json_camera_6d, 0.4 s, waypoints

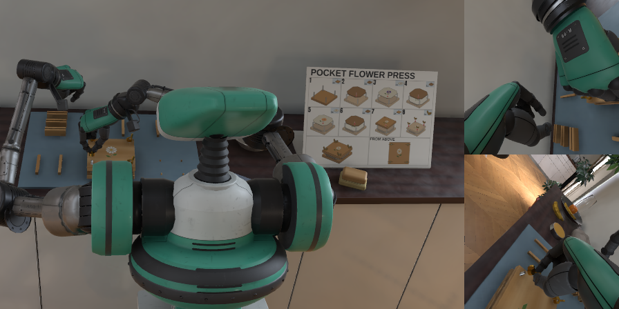R -380 -17 1765, -23 70 68, -96 -4 -28, 0, tips 16 40 123, 17 54 125, 7 45 63, -10 43 56, -21 41 51. L -445 -147 1777, -30 45 84, -75 43 -50, 5, tips 15 -33 124, 15 -61 126, 6 -43 74, -10 -40 66, -21 -39 60. Base. Camera 1184, 12 -79 -60
{"right": {"position": [-0.380, -0.017, 1.765], "rotation": [0.173, 0.716, -0.677, -0.958, -0.036, -0.283], "gripper": 0.000, "thumb": [0.016, 0.040, 0.123], "index": [0.017, 0.054, 0.125], "middle": [0.007, 0.045, 0.063], "ring": [-0.010, 0.043, 0.056], "little": [-0.021, 0.041, 0.051]}, "left": {"position": [-0.445, -0.147, 1.777], "rotation": [0.591, 0.780, -0.207, -0.749, 0.435, -0.499], "gripper": 0.005, "thumb": [0.015, -0.033, 0.124], "index": [0.015, -0.061, 0.126], "middle": [0.006, -0.043, 0.074], "ring": [-0.010, -0.040, 0.066], "little": [-0.021, -0.039, 0.060]}, "base": [0.000, 0.000, 0.000]}

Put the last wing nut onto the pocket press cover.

{"right": {"position": [-0.383, -0.005, 1.775], "rotation": [0.177, 0.742, -0.647, -0.959, -0.018, -0.284], "gripper": 0.000, "thumb": [0.016, 0.043, 0.122], "index": [0.018, 0.050, 0.123], "middle": [0.007, 0.045, 0.063], "ring": [-0.010, 0.042, 0.057], "little": [-0.021, 0.041, 0.052]}, "left": {"position": [-0.445, -0.147, 1.777], "rotation": [0.591, 0.780, -0.207, -0.749, 0.435, -0.499], "gripper": 0.004, "thumb": [0.015, -0.033, 0.124], "index": [0.015, -0.061, 0.126], "middle": [0.006, -0.043, 0.074], "ring": [-0.010, -0.040, 0.066], "little": [-0.021, -0.039, 0.060]}, "base": [0.000, 0.000, 0.000]}
